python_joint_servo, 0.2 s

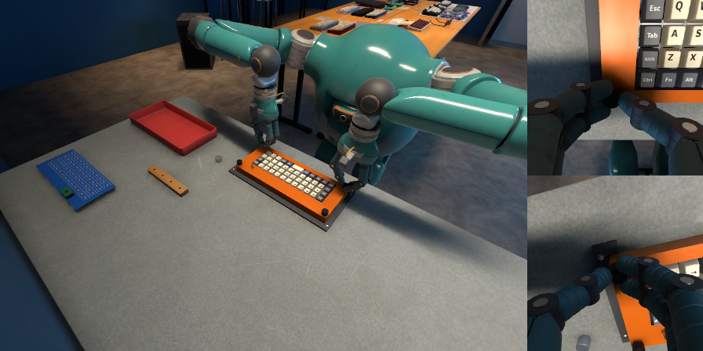R joints 121 71 -73 129 102 -89 5, 405 -141 45, 1 -1 -100, 17 99 0, 4, tips 0 -11 145, 12 9 146, -12 11 147. L joints 122 70 -75 128 -77 88 -7, 402 133 45, 0 0 -100, -4 -100 0, 5, tips 0 11 145, 12 -10 146, -12 -11 146. Torso joints 316. Base. Camera 887 257 501, -56 -46 -69, -64 76 1
right.servo_j([2.108, 1.244, -1.266, 2.243, 1.782, -1.557, 0.082])
right.gripper.move(0.004)
right.move_thumb(0.000, -0.011, 0.145)
right.move_index(0.012, 0.009, 0.146)
right.move_middle(-0.012, 0.011, 0.147)
left.servo_j([2.138, 1.228, -1.302, 2.238, -1.347, 1.534, -0.115])
left.gripper.move(0.005)
left.move_thumb(0.000, 0.011, 0.145)
left.move_index(0.012, -0.010, 0.146)
left.move_middle(-0.012, -0.011, 0.146)
torso.move(0.316)
base.move(0.000, 0.000, 0.000)

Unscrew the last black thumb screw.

right.servo_j([2.078, 1.230, -1.229, 2.234, 1.773, -1.586, -0.412])
right.gripper.move(0.000)
right.move_thumb(0.000, -0.002, 0.141)
right.move_index(0.012, 0.001, 0.143)
right.move_middle(-0.012, 0.003, 0.143)
left.servo_j([2.162, 1.235, -1.333, 2.235, -1.341, 1.514, 0.381])
left.gripper.move(0.000)
left.move_thumb(0.000, 0.001, 0.141)
left.move_index(0.012, -0.003, 0.144)
left.move_middle(-0.012, -0.005, 0.144)
